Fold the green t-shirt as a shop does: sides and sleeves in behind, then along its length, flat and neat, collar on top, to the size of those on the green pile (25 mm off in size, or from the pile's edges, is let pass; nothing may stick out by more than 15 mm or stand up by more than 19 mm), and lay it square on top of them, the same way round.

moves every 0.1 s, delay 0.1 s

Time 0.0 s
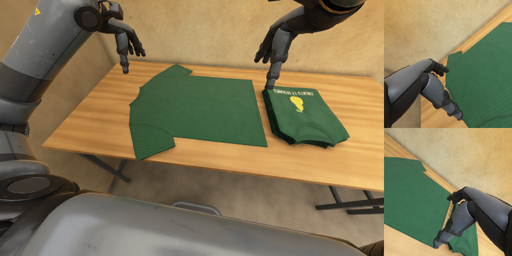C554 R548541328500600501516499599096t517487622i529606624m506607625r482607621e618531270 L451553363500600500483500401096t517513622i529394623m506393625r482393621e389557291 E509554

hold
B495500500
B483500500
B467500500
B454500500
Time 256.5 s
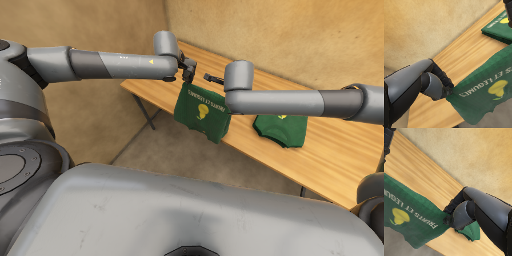C562 R542606344499600498553502585002t513535624i524553626m506555626r487546620e611546284 L499606371498600498447498415000t513461623i524451625m506447625r487453621e405543311 E509562

R511515516499500501500 L510515516499500500500
R511515516 L511515517
R512516517e500502500 L511516517500500501500
R511517517499500501500 L511516516499500501500
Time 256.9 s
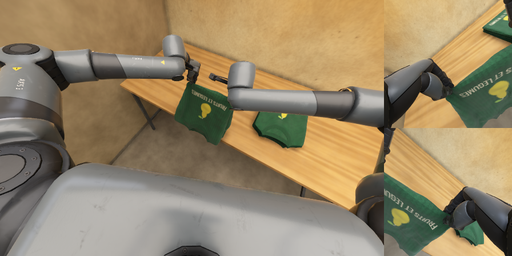C562 R547613351498600497553504585002t513535624i524553626m506555626r487546620e612548283 L504613378498600497447496415000t513461623i524451625m506447625r487453621e412548315 E509562

R511516517 L511515516e520506510
R511516516499500501500 L510516516500500501500
R511516515499500501500 L510515516500500501500
R511515515 L510515515
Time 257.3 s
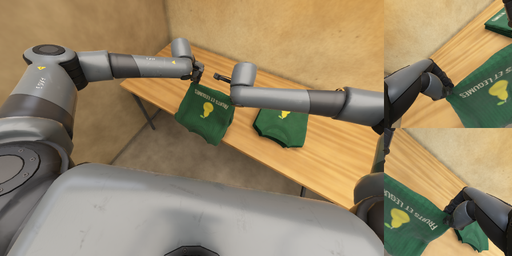C562 R552619359497600495553506585002t513535624i524553626m506555626r487546620e611550284 L509619386496600495447494416000t513461623i524451625m506447625r487453621e420551319 E509562

R510514515499500500500 L510514515499500500500
R509513513499500501500 L509513514
R508513512 L508512513
R507511511 L507511511500500501500
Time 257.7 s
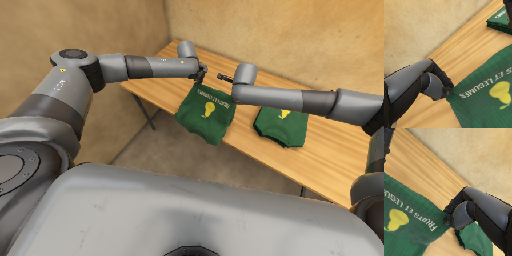C562 R557626365496600493553508585002t513535624i524553626m506555626r487546620e610553285 L513626392496600494447493416000t513461623i524451625m506447625r487453621e429555322 E509562

R506509509499500500500 L506509509
R506507507 L505507507
R504506506 L503506506500500500500
R502503503
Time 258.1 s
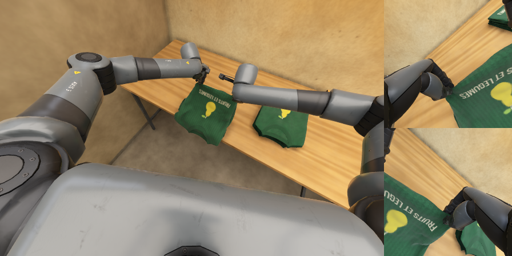C562 R559630369495600492552509585002t513535624i524553626m506555626r487546620e608555286 L516630396495600493447492416000t513461623i524451625m506447625r487453621e436557323 E509562

L500500501
hold
hold
hold
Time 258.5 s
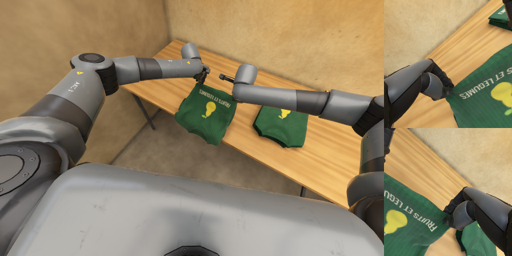C562 R559630370495600492552509585002t513535624i524553626m506555626r487546620e608555286 L516630397495600493447492416000t513461623i524451625m506447625r487453621e437558323 E509562

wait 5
R499500499 L499500499 B501500499
R499500498e501498499 L498500497 B502500498
R498500496e501495500 L497500496500499500500 B504500497
R497500495e502498498 L496500495 B506500496
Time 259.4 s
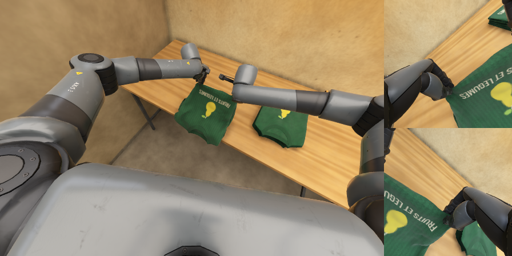C562 R559630369495600492552509585002t513535624i524553626m506555626r487546620e608555286 L516630396496600493447492416000t513461623i524451625m506447625r487453621e437558323 E509562

R496500494500499500500e502500498 L496500494 B507500494
R496500494 L495500493 B508500493
R495500493 L493500491499499501500 B509500492
R493499492500499500500 L491500490 B511500492
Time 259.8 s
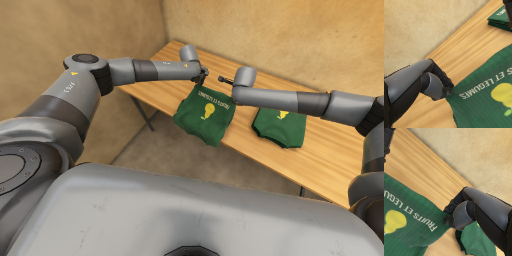C562 R558630367496600493552509585002t513535624i524553626m506555626r487546620e608555285 L514630393496600493448492415000t513461623i524451625m506447625r487453621e433558322 E509562

R491500491500498500500 L489500489500498500500 B512500491
R490500490 L488500489 B513500491
R489500489499499500500 L488500488500499500500e483495495 B513500490
R488500489499498500500 L487500486500498500500 B514500489
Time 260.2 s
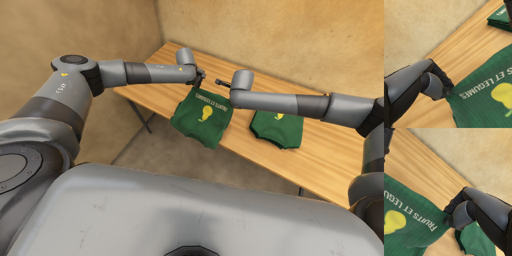C562 R554630363496600493550508586002t513535624i524553626m506555626r487546620e609555285 L509630389496600493450492414000t513461623i524451625m506447625r487453621e427557321 E509562

R489500488500498500500 L487500485 B515500488
R488499488500498500500 L486500485499498500500 B516500488
R487500488500498500500 L485500485499498500500 B516500487
R487500488500498500500 L485500484500498501500 B516500487
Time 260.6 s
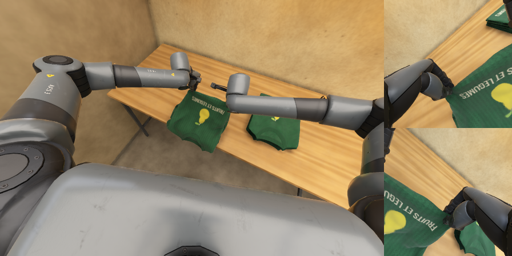C562 R548630358496600492547509588002t513535624i524553626m506555626r487546620e609556285 L503630382496600493452492412000t513461623i524451625m506447625r487453621e419556318 E509562

R486500487500497500500e499500501 L484500484500498501500 B516500487
R486500487e498500502 L484500484500497500500 B516500488
R486499487499498500500e498500502 L483500483500497500500 B517500488
R487499488499497500500e498501502 L484500483500498500500 B516500488
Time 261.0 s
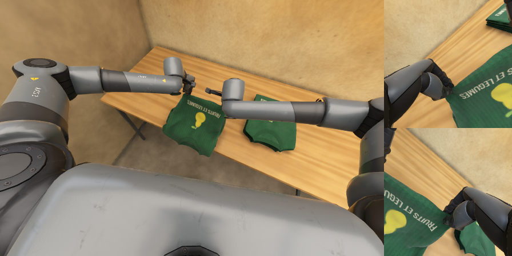C562 R542630353496600493544508589002t513535624i524553626m506555626r487546620e608557286 L496630375496600493456492411000t513461623i524451625m506447625r487453621e411555314 E509562

R487500488e498501502 L485500485499498500500 B516500487
R488500488500498500500 L486500485499498500500 B515500488
R488499488500498500500 L486499485500498500500 B514500489
R488500488500498500500 L486501485500498500500 B514500490
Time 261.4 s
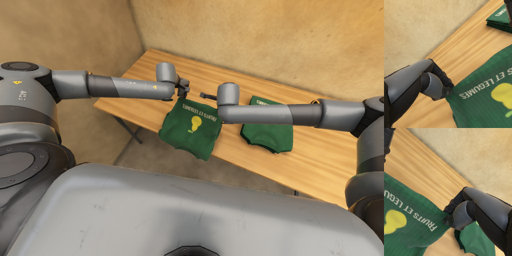C562 R537630347496600492541509591002t513535624i524553626m506555626r487546620e607557286 L490630368497600492459492409000t513461623i524451625m506447625r487453621e404554309 E509562

R488500489500497500500 L487499486500498500500 B513500490
R490500491 L488500487500498501500 B512500491
R491500492500498500500 L489500489500498501500 B511500492
R491499492 L490500489499498500500 B510500493
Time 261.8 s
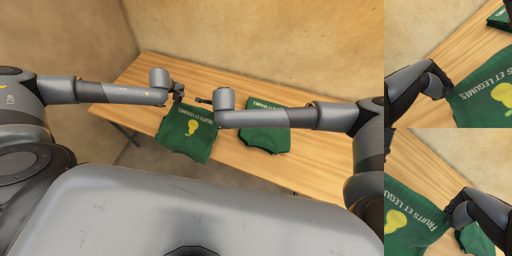C562 R532630343497600492538509592002t513535624i524553626m506555626r487546620e605559287 L484630362496600493462492408000t513461623i524451625m506447625r487453621e398553304 E509562

R492500493500499500500 L491500491 B508500493
R493500494500499500500 L492499492500499500500 B507500494
R494499495500498500500 L493499493500499500500 B505500496
R495499497 L493500495500499500500 B504500497
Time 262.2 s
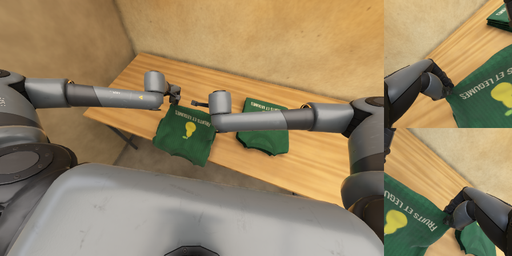C562 R528630340497600492536509593002t513535624i524553626m506555626r487546620e604560288 L480630358497600492464491407000t513461623i524451625m506447625r487453621e395552301 E509562

R496499498 L494500496500499500500
R497500499 L496499498500499500500e499496499 B501500499
R498500500500499500500 L497499499e500497500
R498500500 Le500499500
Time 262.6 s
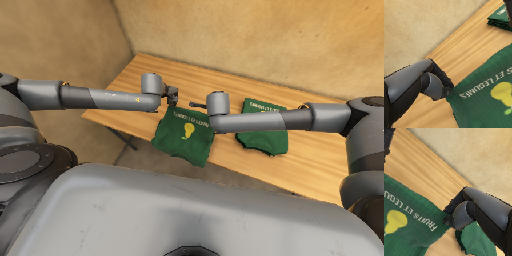C562 R526630339497600492535509593002t513535624i524553626m506555626r487546620e603560289 L478631356497600492465491407000t513461623i524451625m506447625r487453621e393551299 E509562

hold
L499500500
hold
hold
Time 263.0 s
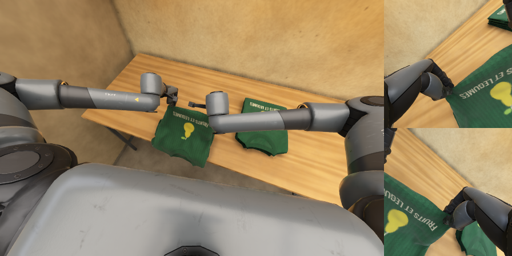C562 R525630339497600492534509594002t513535624i524553626m506555626r487546620e603560289 L477630356497600492466491407000t513461623i524451625m506447625r487453621e393550299 E509562

hold
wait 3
R501502502 L501502502500499500500
R502505505499499500500 L502505505
R503507508 L503507508
